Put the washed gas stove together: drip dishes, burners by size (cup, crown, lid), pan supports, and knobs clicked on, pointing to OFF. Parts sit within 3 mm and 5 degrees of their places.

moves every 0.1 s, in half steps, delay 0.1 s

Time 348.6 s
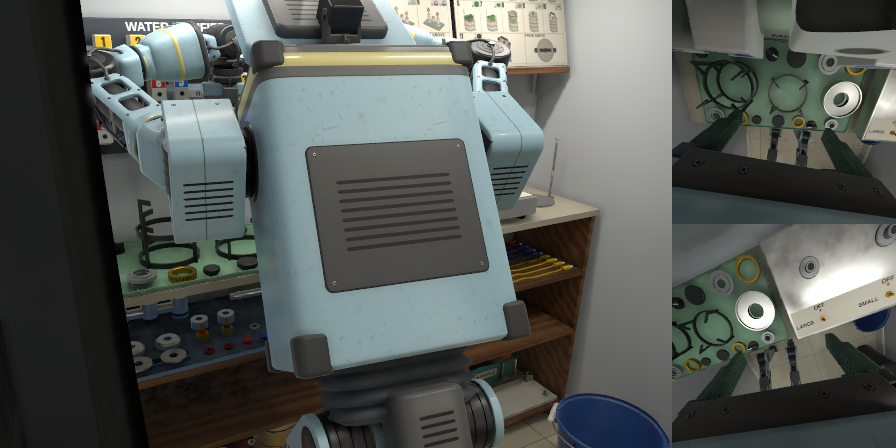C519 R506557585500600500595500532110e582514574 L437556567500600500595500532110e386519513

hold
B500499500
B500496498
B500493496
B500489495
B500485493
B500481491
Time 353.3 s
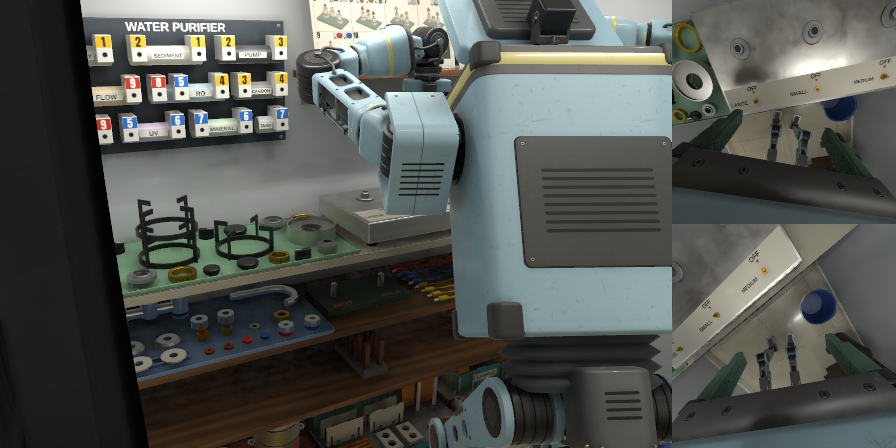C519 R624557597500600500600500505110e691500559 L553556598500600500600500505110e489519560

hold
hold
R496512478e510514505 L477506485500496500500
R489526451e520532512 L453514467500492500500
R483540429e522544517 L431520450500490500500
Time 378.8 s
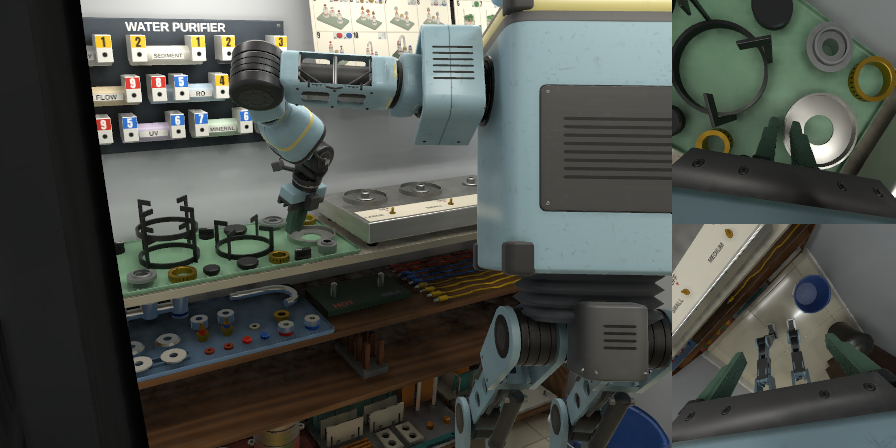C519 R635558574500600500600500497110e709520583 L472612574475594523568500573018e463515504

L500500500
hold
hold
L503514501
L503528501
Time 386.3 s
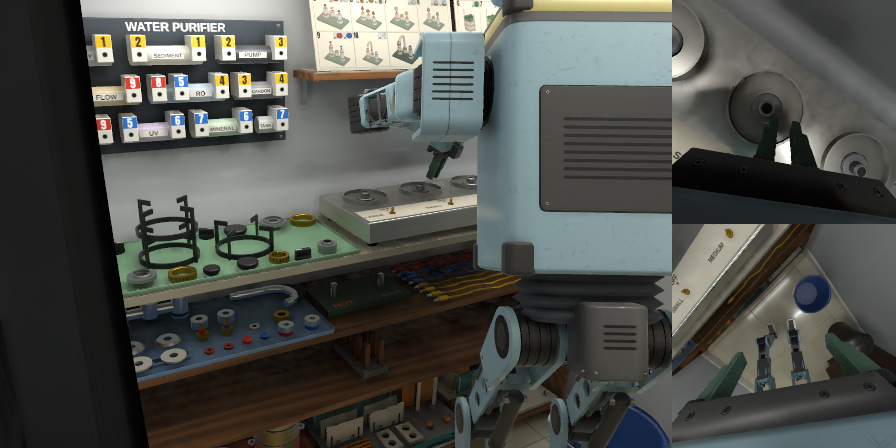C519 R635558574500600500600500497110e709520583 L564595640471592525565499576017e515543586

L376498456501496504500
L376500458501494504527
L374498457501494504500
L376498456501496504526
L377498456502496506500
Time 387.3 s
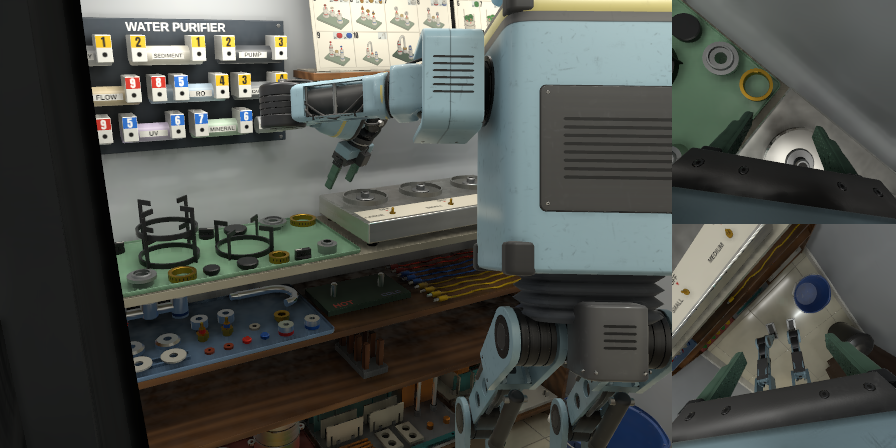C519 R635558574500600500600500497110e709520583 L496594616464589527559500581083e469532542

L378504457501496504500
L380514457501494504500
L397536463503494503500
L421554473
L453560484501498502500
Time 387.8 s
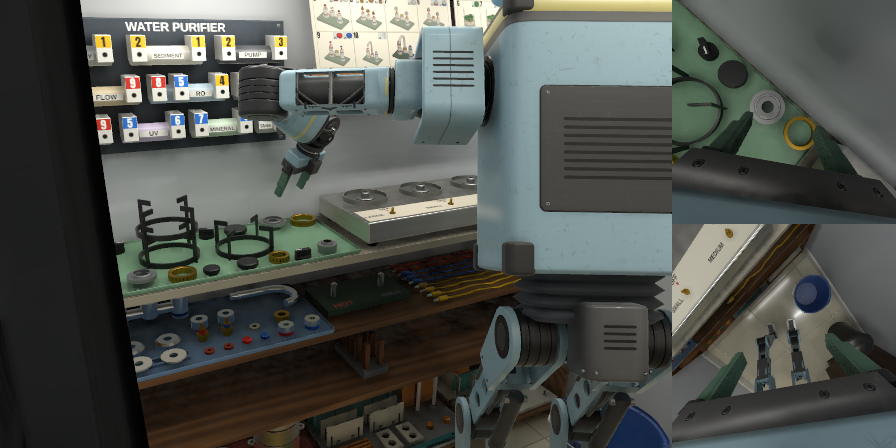C519 R635558574500600500600500497110e709520583 L465597604460587527555500583083e463524521

L477556492501498502500
L492540497
L497520499
L500506500
hold
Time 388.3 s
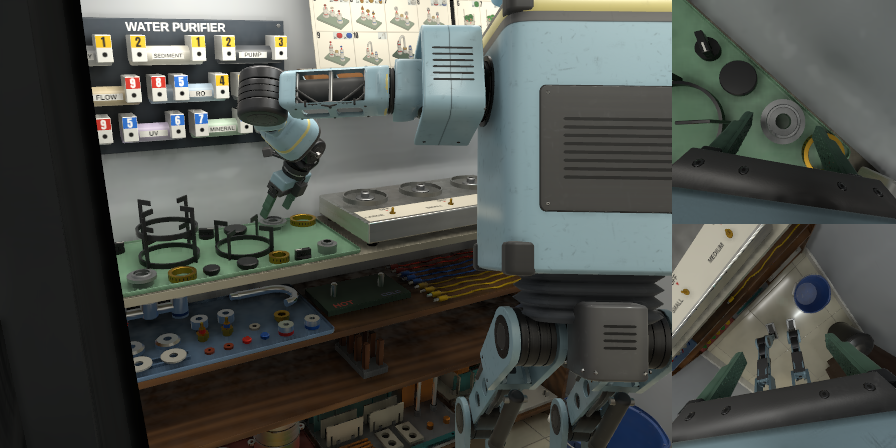C519 R635558574500600500600500497110e709520583 L457609602458587527554500584083e463526522

hold
hold
hold
L492514507
L485528512501500502500
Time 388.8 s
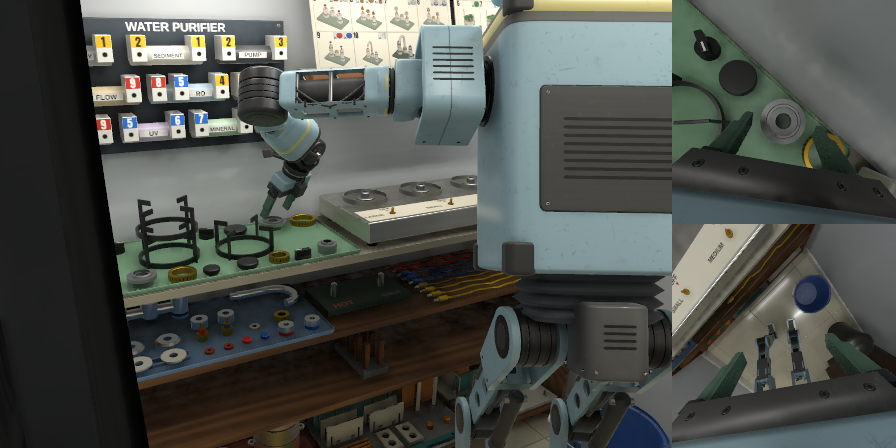C519 R635558574500600500600500497110e709520583 L457610602458587527554500584083e463527522

L488534509
L494530502
L498524501
L500516500
L500508500
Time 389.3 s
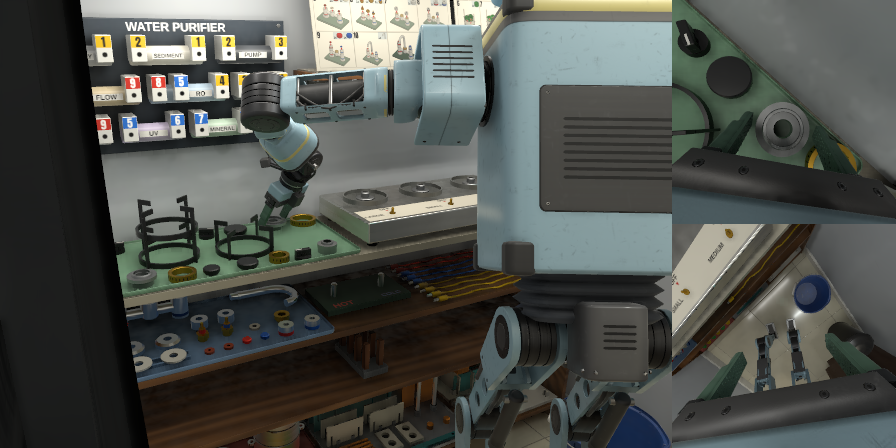C519 R635558574500600500600500497110e709520583 L455617604458586527554500584083e464530525

hold
hold
L500500500500500500481
hold
hold
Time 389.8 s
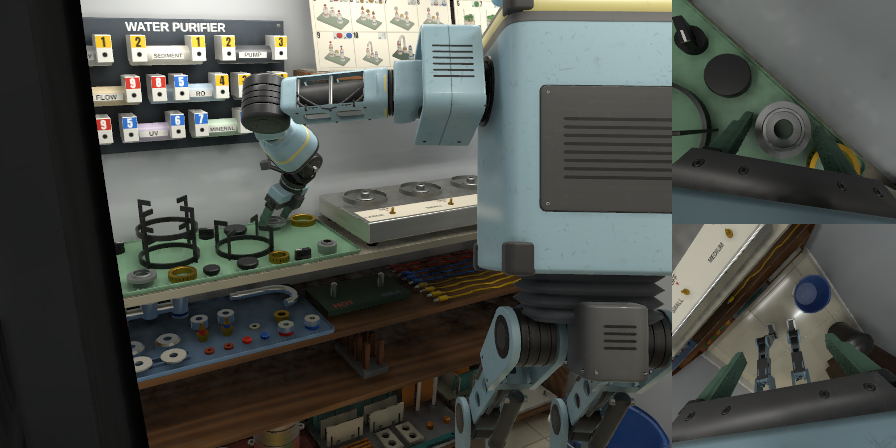C519 R635558574500600500600500497110e709520583 L455618604458586527554500584079e464530525

hold
hold
L500500500500500500493
hold
hold
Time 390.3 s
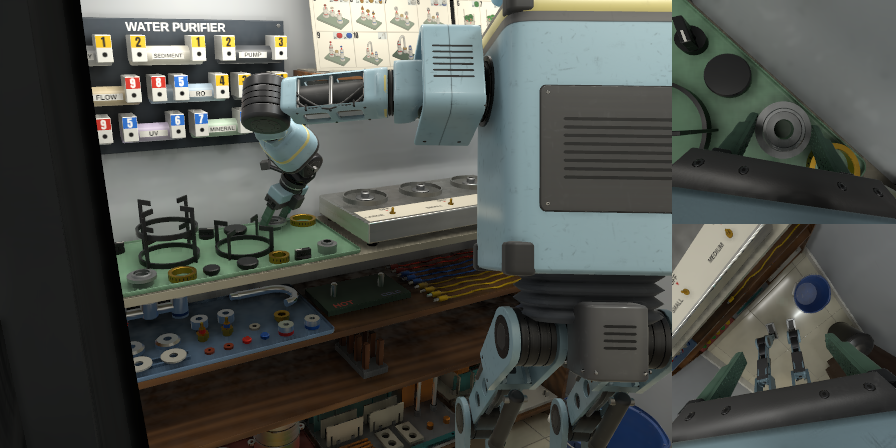C519 R635558574500600500600500497110e709520583 L455618604458586527554500584070e464530526

L503476501
L508450503
L524430512
L545426521
L565436524
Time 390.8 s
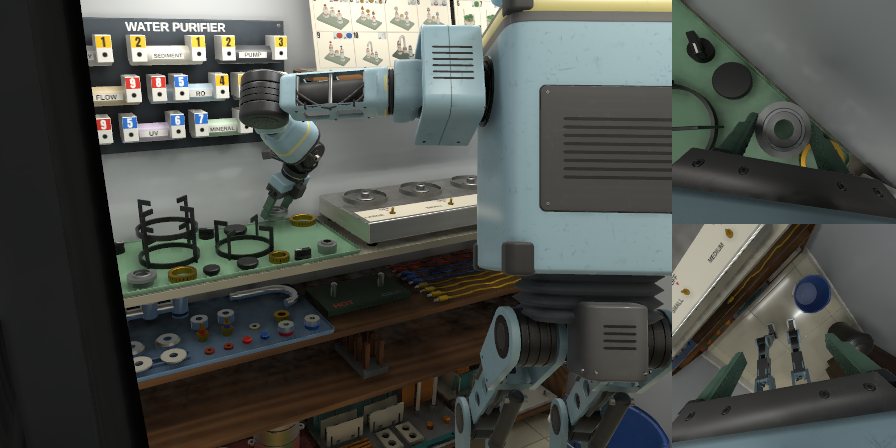C519 R635558574500600500600500497110e709520583 L459607605458586527554500584070e464527524

L581450526
L590466523e509508544
L595476519e513512551
L600478519
L599482517
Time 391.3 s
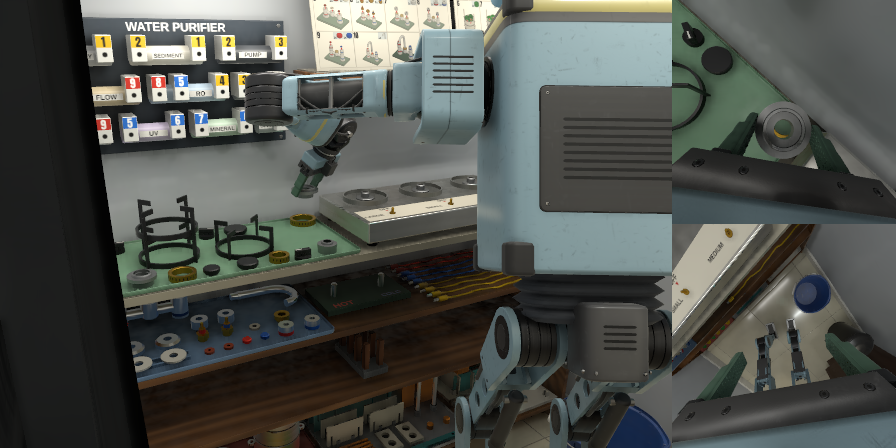C519 R635557574500600500600500497110e709520583 L482596611458586527554500584070e467530535

L597484518
L597482518
L597482518
L592484516
L573500512
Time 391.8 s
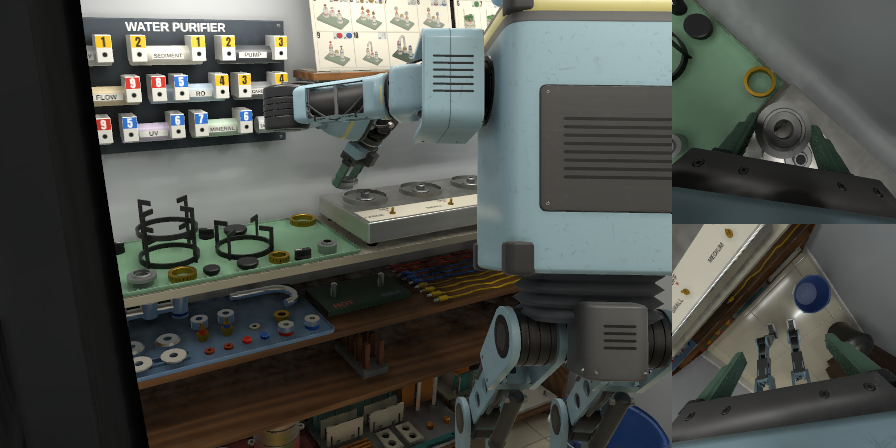C519 R635558574500600500600500497110e709520583 L506592616458586527554500584070e473535549

L546514508e525510535
L523518504
L507510502
L500506500
hold
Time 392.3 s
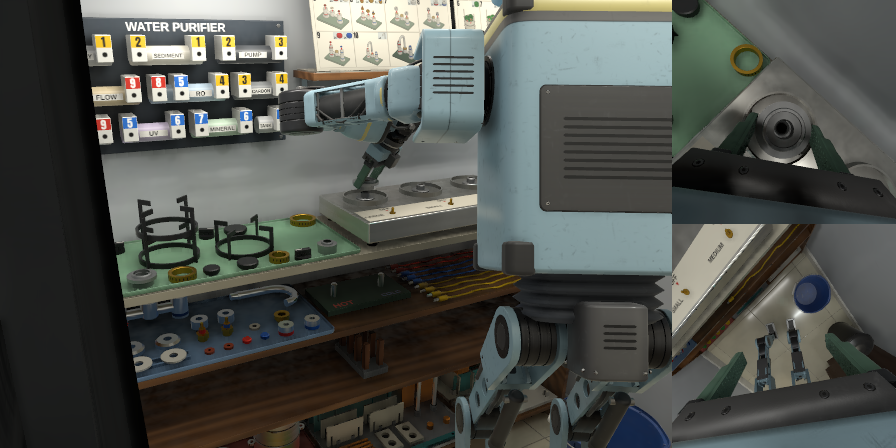C519 R635558574500600500600500497110e709520583 L517594618458586527554500584070e479538558

hold
hold
hold
L500512500
L500524500
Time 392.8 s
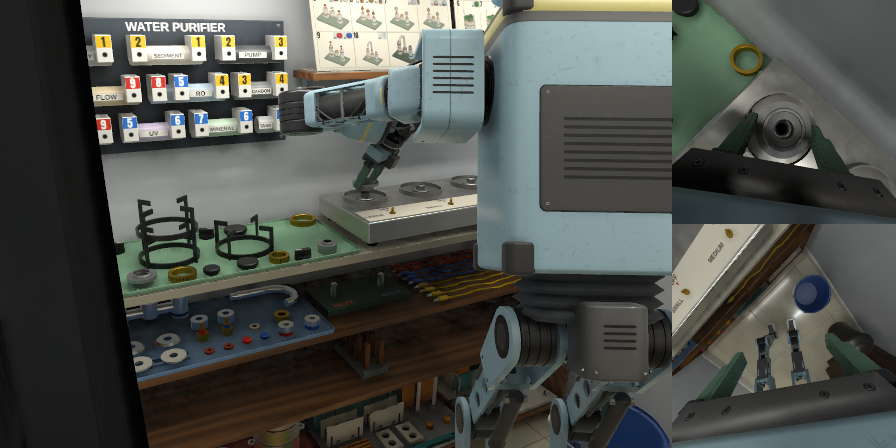C519 R635558574500600500600500497110e709520583 L517594618458586527554500584070e479539558

L500524500
L500518500
L500512500
L502508499
hold
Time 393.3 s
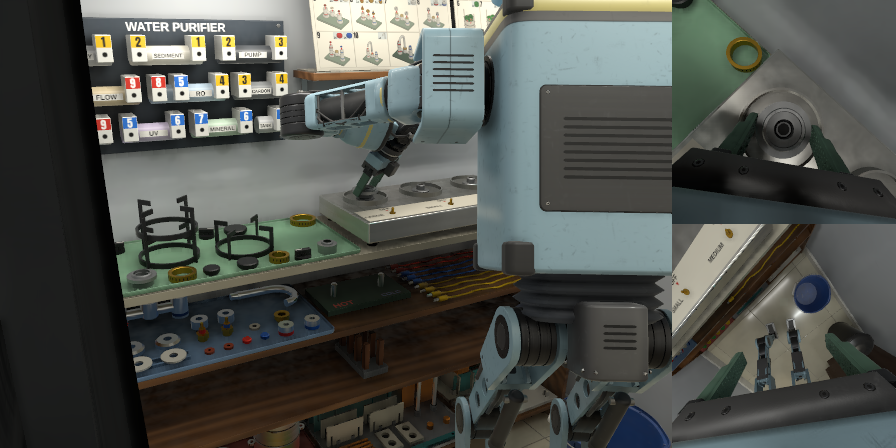C519 R635558574500600500600500497110e709520583 L517600618458586527554500584070e480541558

hold
hold
hold
hold
L500502500499500498512
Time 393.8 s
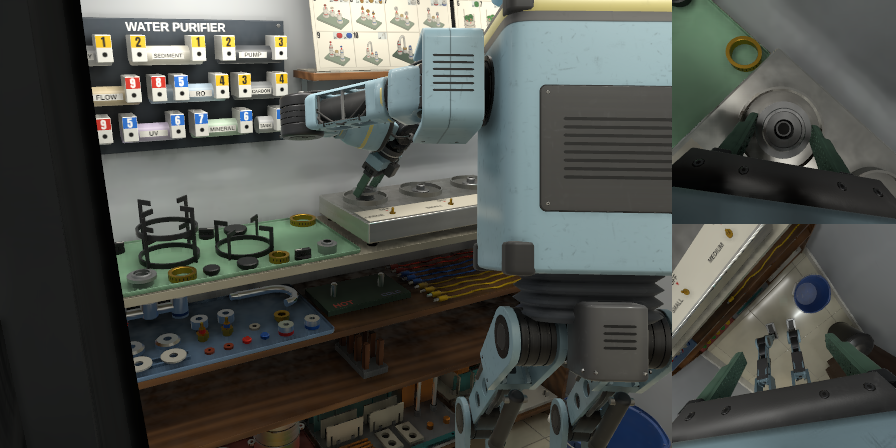C519 R635558574500600500600500497110e709520583 L517600618458586527554500584070e480541558

hold
L498502501500500500500
hold
L500500500
hold
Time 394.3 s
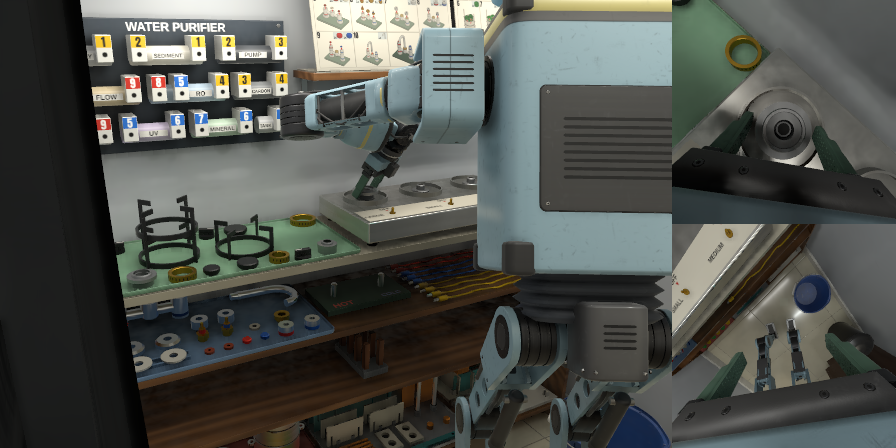C519 R635558574500600500600500497110e709520583 L517600618458587527554500584082e480541558

hold
L494474496499496498500
L483450485499490498500
L455444462499486498500
L428454436497486497500
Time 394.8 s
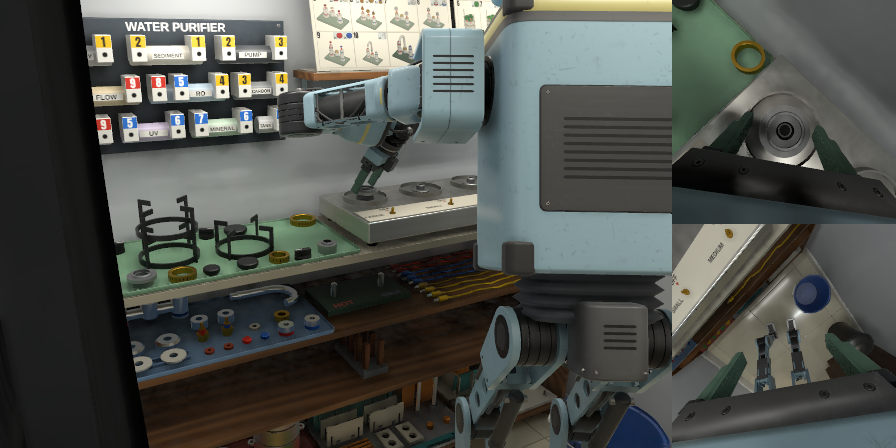C519 R635558574500600500600500497110e709520583 L515595617458587526551500586082e478539557

L407470422497486497500
L401486416499486496500
L403494416499486496500
L403492416499488498500
L403492416497488499500
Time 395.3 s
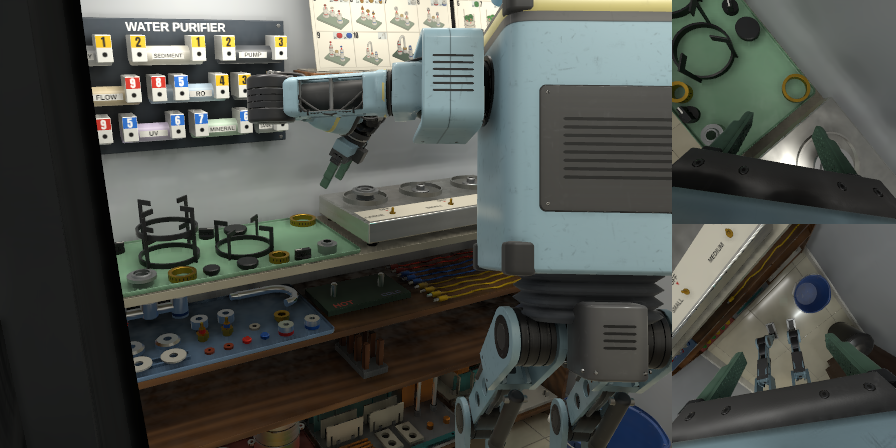C519 R635558574500600500600500497110e709520583 L492588596458589519540499592082e465527530

L403492416497486497496
L400494415499484496500e505452380
L400492415499484496497
L403492416499484496500
L401492416499484496497
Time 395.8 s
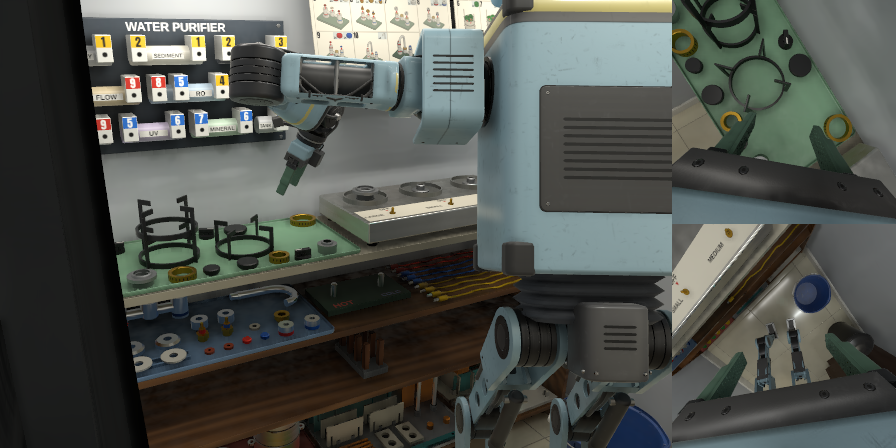C519 R635558574500600500600500497110e709521583 L466586573458590512527500596075e464513498

L400494415499482496500e529468420
L403492416499482496500e529478431
L403492416499484496500e528480440
L403492416499486496500e526484451
L403492418501486497500e521488462
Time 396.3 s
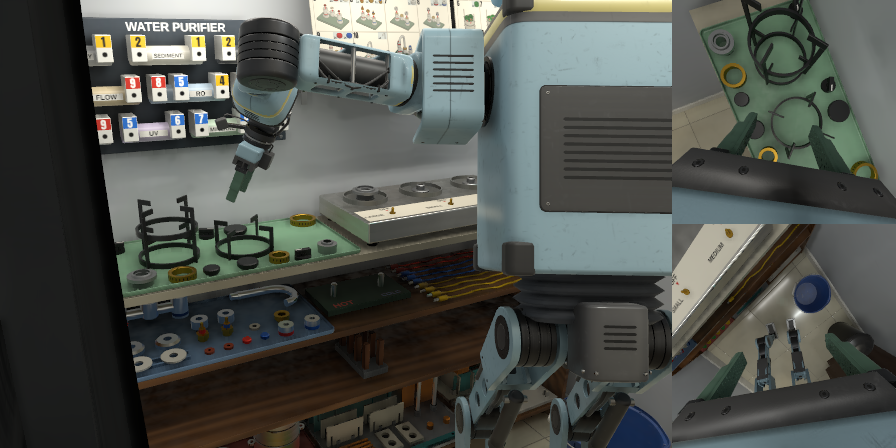C519 R635558574500600500600500497110e709521583 L439584550461592505512500599072e472505477

L403492416501486497500e518494469
L401496416499486498500e510502481
L403506418499486496500e502510493
L409528422499484496500e494520502
L417554430501484497500e484532515
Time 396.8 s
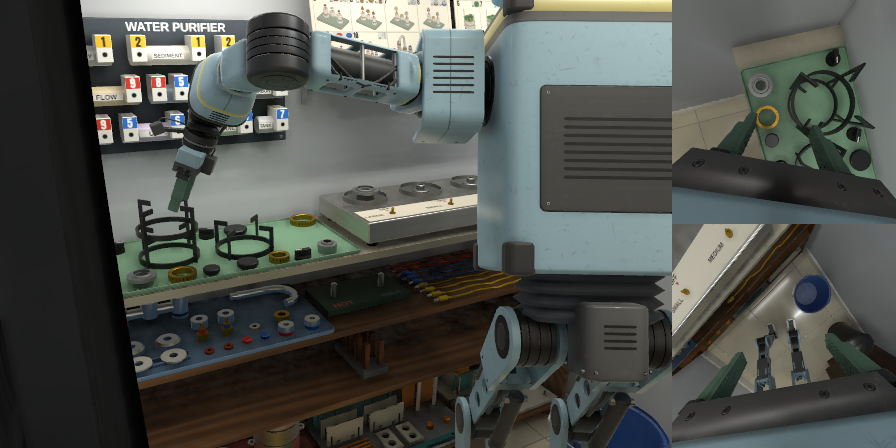C519 R635558574500600500600500497110e710520583 L413583527464593500499500600072e476504470

L440582451499488498500e480542525
L462598468499492498500e478542532
L482588486500496500500e481538529
L494564496e486530520
L500540500500498500500e491516516
